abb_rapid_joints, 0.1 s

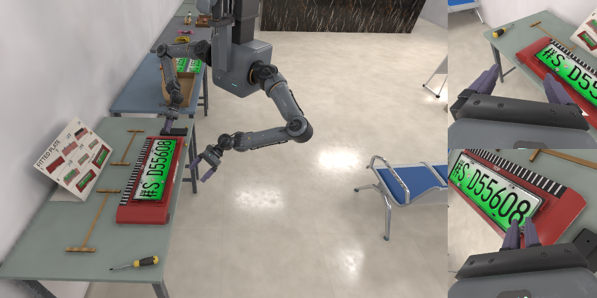R joints 47 77 -96 135 -2 -46 -80, 381 -238 142, 62 20 -76, 3 -97 -23, 15. L joints 63 65 -106 124 17 -52 -101, 515 237 196, 84 -9 -53, -10 -99 1, 94. Torso joints 547. Base. Camera 1020 943 1100, -53 -54 -66, -72 69 1
T_ROB_R: MoveAbsJ [46.7,77.1,-95.8,135.1,-1.9,-46.3,-80.0], vmax, fine, tool0;
T_ROB_R: g_MoveTo 14.8;
T_ROB_L: MoveAbsJ [62.8,65.5,-106.4,124.0,17.4,-52.5,-100.8], vmax, fine, tool0;
T_ROB_L: g_MoveTo 94.0;
Set_torso [547.0];
Set_base [0.0,0.0,0.0];

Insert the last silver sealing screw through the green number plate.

T_ROB_R: MoveAbsJ [31.7,69.6,-93.3,134.1,28.0,-48.5,-111.2], vmax, fine, tool0;
T_ROB_R: g_MoveTo 0.3;
T_ROB_L: MoveAbsJ [62.6,65.4,-106.5,123.9,17.8,-52.4,-101.1], vmax, fine, tool0;
Set_torso [548.3];
